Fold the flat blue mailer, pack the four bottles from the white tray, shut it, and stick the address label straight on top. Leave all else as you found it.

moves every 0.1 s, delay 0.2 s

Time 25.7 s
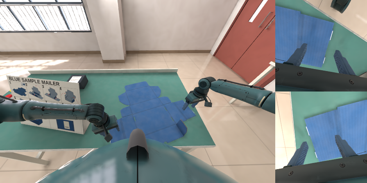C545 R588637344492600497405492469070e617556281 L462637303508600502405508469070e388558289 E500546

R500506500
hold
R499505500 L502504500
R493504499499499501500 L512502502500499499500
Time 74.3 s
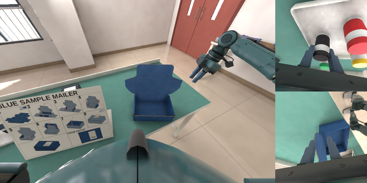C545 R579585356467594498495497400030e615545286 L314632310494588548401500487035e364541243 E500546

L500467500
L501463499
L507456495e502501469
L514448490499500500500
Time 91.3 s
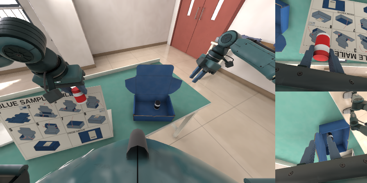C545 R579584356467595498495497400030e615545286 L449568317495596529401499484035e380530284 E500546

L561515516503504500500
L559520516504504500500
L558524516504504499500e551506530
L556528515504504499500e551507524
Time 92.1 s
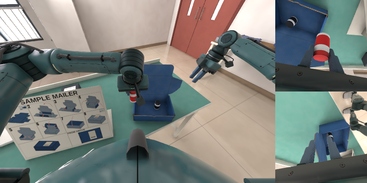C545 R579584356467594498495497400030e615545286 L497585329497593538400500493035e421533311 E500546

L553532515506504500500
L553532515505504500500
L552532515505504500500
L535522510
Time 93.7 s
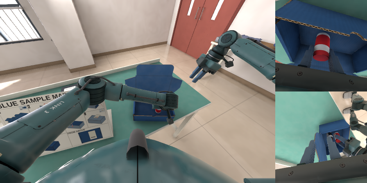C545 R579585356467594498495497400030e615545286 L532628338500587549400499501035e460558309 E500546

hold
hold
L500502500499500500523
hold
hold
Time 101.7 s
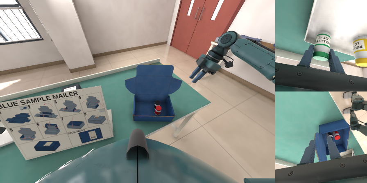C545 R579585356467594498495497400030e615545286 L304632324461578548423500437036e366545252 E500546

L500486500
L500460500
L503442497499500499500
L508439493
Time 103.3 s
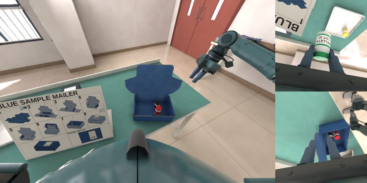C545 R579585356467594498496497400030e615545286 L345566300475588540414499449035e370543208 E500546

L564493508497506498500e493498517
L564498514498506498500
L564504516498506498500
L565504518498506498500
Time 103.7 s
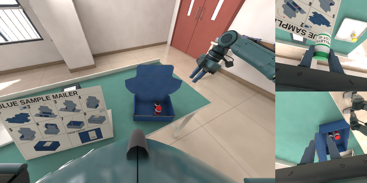C545 R579584356467594498495497400030e615544286 L371560301480590539410499456035e368541212 E500546

L564505517498506499500
L564504517498506499500
L563504516498505498500e499490561
L562504516498505498500e506489565
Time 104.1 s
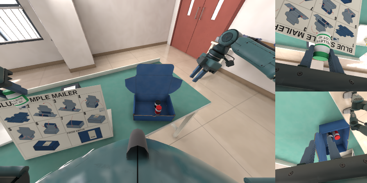C545 R579583356467594498495497400030e615544286 L401561309484591538407499464035e364536235 E500546

L562504516499505499500e512488568
L562503516499505499500e520490570
L561503517498505499500e527490568
L561504517499505499500e535492565
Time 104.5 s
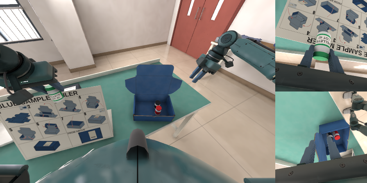C545 R579585356467595498496497400030e615545286 L425564315487592537405499470035e367534257 E500546

L561505517500505499500e541491559
L561508517500505499500
L559511518501506499500
L557517519502506500500
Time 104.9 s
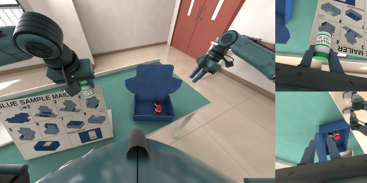C545 R579584356467594498495497400030e615545286 L455566323491593536403499477035e387529291 E500546

L555523521504506500500
L552528522506506500500
L548533523507506500500e540514521
L545538523508506500500e537517517
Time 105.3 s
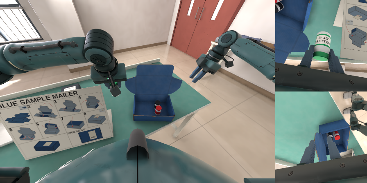C545 R579585356467594498495497400030e615545286 L476574331493591540401500484035e403531304 E500546

L542541524509507500500e536520513
Re499504501 L540542524510507500500e535522510
L540543524510506500500e536525507
L540542523510506500500e538522505
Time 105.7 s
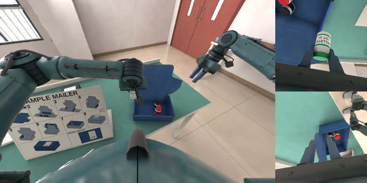C545 R579584356467594498495497400030e615544286 L495590340496586551400500493035e421537312 E500546

L530534517508505500500e529518502
L514515509504503500500e512510500
hold
L498500501
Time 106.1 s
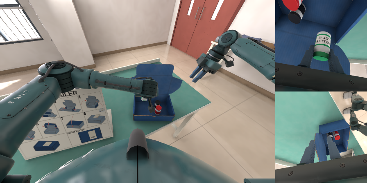C545 R579584356467594498495497400030e615545286 L510606348500579561400500501035e437548314 E500546

hold
hold
hold
L499501501
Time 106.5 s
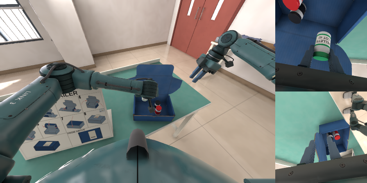C545 R579584356467594498496497400030e615545286 L510606349501579561400500501035e436548314 E500546

L499501501
hold
hold
L500521500
L500542500
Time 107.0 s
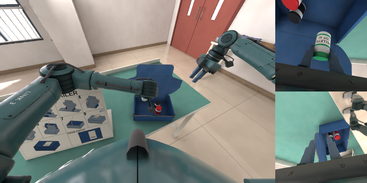C545 R579584356467594498495497400030e615545286 L510607349501579561400500501035e436548314 E500546

L500550500e506526495
L500546500e507523495
L500535500e505519495
L500522500e504511497
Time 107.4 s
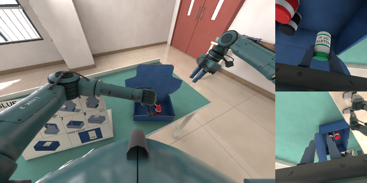C545 R579584356467594498495497400030e615546286 L510624349500579561400500501035e439558312 E500546

L500510500e503504499
Le499503499
hold
hold
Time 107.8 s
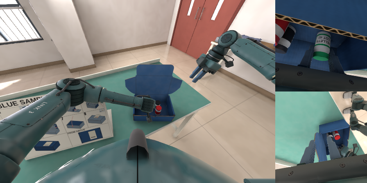C545 R579584356467594498495497400030e615545286 L510631349501578562400500501035e440561311 E500546

L500503499499500500523
hold
L500500500500500500500
hold
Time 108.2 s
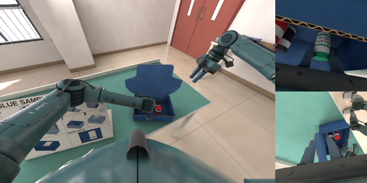C545 R579584356467594498496497400030e615545286 L510632349501579562400500501040e440562311 E500546

hold
hold
L499496500
L499473500
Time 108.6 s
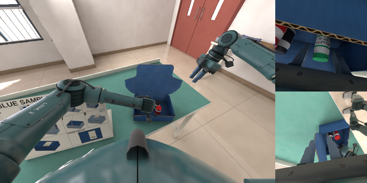C545 R579584356467594498495497400030e615545286 L510632349501579562400500501058e440562311 E500546

L498449499e491472507
L493439495499498500500e487465507
L484440490498495500500e483466505
L475445484496493500500e476471501
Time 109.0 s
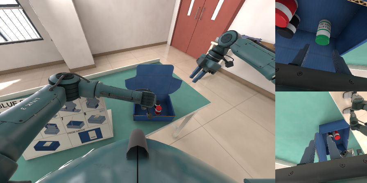C545 R579585356467594498496497400030e615545286 L509617348501579562400500501058e437556312 E500546

L468449480495491500500e472475498
L463451479496490499500e472473496
L461454478496490500500
L458456479495490500500
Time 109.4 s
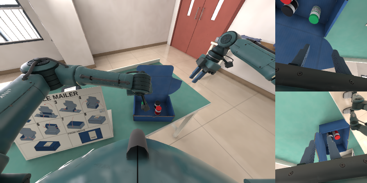C545 R579585356467594498496497400030e615545286 L498594341495582557401501490058e428543313 E500546

L453460480496490500500e462471485
L447467481497490500500e456470479
L443473483497490500500e454487475
L440482485497490500500e449498469
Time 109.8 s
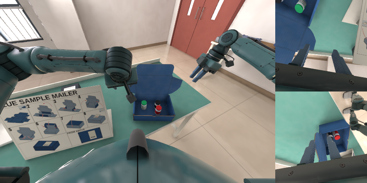C545 R579584356467594498496497400030e615545286 L475573332487585551403501474058e408528306 E500546

L437489487498491500500
L435492489499492500500
L434495490500492500500
L435497490500492501500
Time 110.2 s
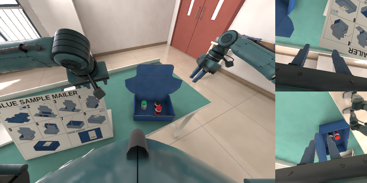C545 R579584356467594498496496400030e615545286 L449567326481586547407501462058e386529290 E500546

L435498490499493501500
L435497490499493500500
L435497490500493500500
L436497490500493501500
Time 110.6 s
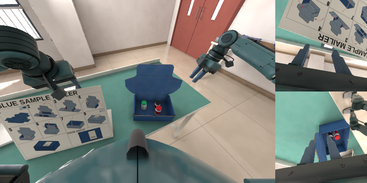C545 R579584356467594498496497400030e615545286 L421566322477587544412500453058e369533263 E500546

L436497490500492501500
L436497490500492500500
L436497490500493500500
Re500500499 L436498490500493501500e502507462
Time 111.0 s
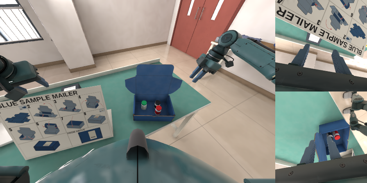C545 R579584356467594498496497400030e615545286 L393564318472587541418500443058e364537238 E500546

L436499491500493501500e503507469
L436502491500493500500e504506475
L436507491500492501500e504505481
L437513491501492502500
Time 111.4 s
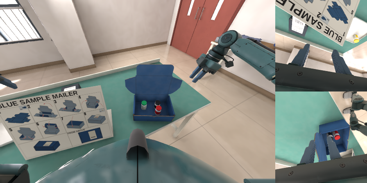C545 R579584356467594498495497400030e615545286 L365565314468587538424500435058e365539224 E500546

L440519492501493502500
L443526494501493502500
L445532495502493502500
L448537496502493503500
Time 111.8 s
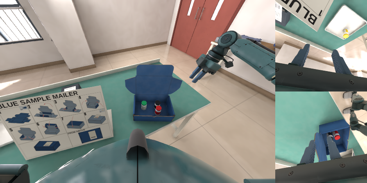C545 R579585356467594498496497400030e615546286 L338573310462586535431500427058e366540218 E500546

L450540496502494503500e499501505
L452542497503494503500e498504510
L453543498503494503500
L453543498502494503500
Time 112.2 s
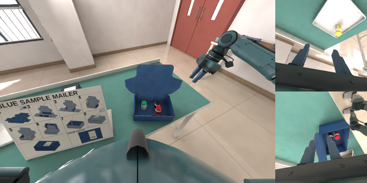C545 R579584356467594498495497400030e615545286 L316589308456583534439500421058e366540219 E500546

L454543497502494503500
L454543498503494503500
L457540498503494503500
L473524500
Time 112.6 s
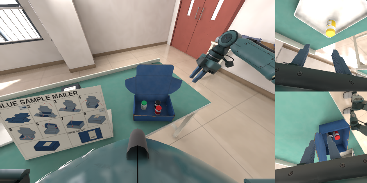C545 R579584356467594498495497400030e615545286 L295608306450580532446500416058e364540231 E500546

L491507502
hold
hold
L501501502
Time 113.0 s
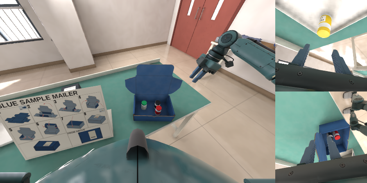C545 R579584356467594498495497400030e615545286 L288614305447579532449500414058e364540239 E500546

hold
L501501501
L502501501
hold
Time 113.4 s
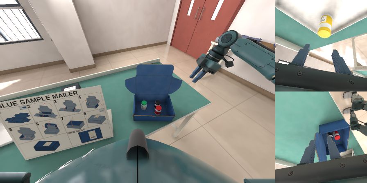C545 R579584356467594498495497400030e615545286 L288614306447579532449500414058e364540239 E500546

hold
hold
L498520500
L497539500
L498541500
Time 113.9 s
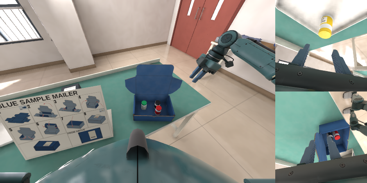C545 R579584356467594498496497400030e615545286 L288615306447579532449500414058e364540239 E500546

L500531500500499501500
L501516499
L500505500500500500500
hold
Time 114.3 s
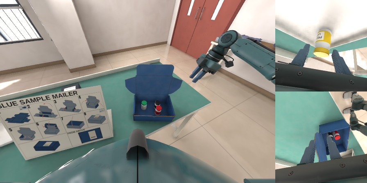C545 R579584356467594498496497400030e615545286 L288631306447579531449500414058e366545251 E500546

L500500500
hold
hold
L500499499
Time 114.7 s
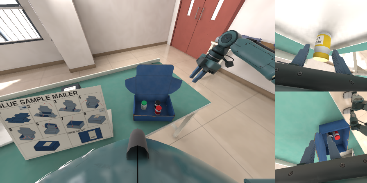C545 R579584356467594498496497400030e615545286 L288631306447579531449500414058e366545251 E500546

L499499499
hold
hold
hold
L500500500500500500464
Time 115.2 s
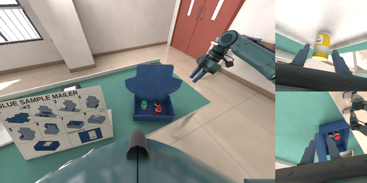C545 R579584356467594498495497400030e615545286 L287631306447579531449500414058e366545251 E500546

hold
hold
hold
hold
hold
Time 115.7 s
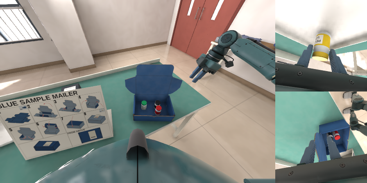C545 R579584356467594498495497400030e615545286 L287631306447579531449500414035e366545251 E500546

L500487499
L500462499
L504443499500500499500
L510438498500501499500
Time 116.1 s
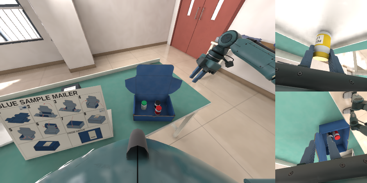C545 R579584356467594498496496400030e615545286 L288629306447579531449500414035e365544249 E500546

L520443496499503499500e501493456
Re500498501 L534450493498505498500e504493457
L544455491497506497500
L548457490497507496500
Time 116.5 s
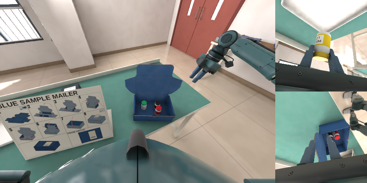C545 R579585356467594498496496400030e615546286 L292605305448580532448500415035e364540230 E500546

L549458491497507495500
L549460492497507496500
L550461492497507496500
L552461493497508495500e506500486
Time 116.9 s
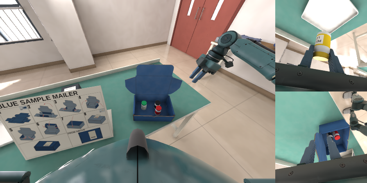C545 R579585356467594498496496400030e615545286 L312585300455583533440499420035e367538214 E500546

L554464495497508496500e504502491
L558471499497508496500e502500497
L561478503497508496500e499499503
L564484506496508497500e496500510
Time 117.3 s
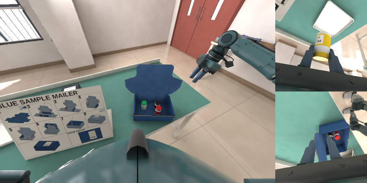C545 R579584356467594498495497400030e615545286 L337566297463587534431499428035e370537207 E500546

L565490510497509497500
L566496513497509497500
L566501515497508497500
L566504516497508498500
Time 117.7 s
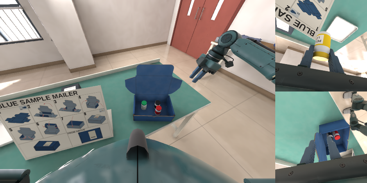C545 R579584356467594498495497400030e615545286 L363560300470589534423499436035e368536213 E500546

L566505516498509498500
L566505515498508498500
L565504515497508498500
L565504516497508498500
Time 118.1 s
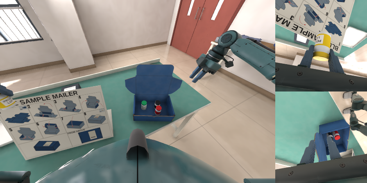C545 R579584356467594498495497400030e615545286 L391561306476591535416499445035e364535232 E500546

L564504516498508498500e510500570
L563504515498508498500e518496570
L563503514498508498500
L564504515498508498500e533492566
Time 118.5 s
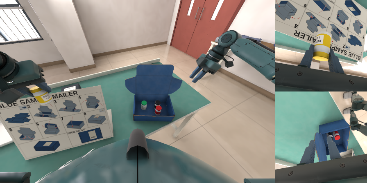C545 R579585356467595498495497400030e615545286 L419563312482592534411499455035e368535263 E500546

L564507515499508499500e535483557
L563508515500508499500e538475548
L561512515501508499500e542481543
L559518516502508499500e544495540
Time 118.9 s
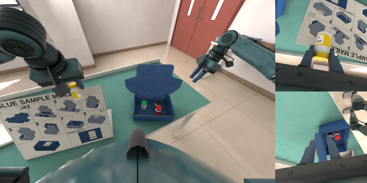C545 R579584356467594498495497400030e615545286 L446565319487593534406499466035e384528288 E500546

L557524517504509499500e546506536
L555529517506509500500e544510531
L552534517507509500500
L549538517509509500500
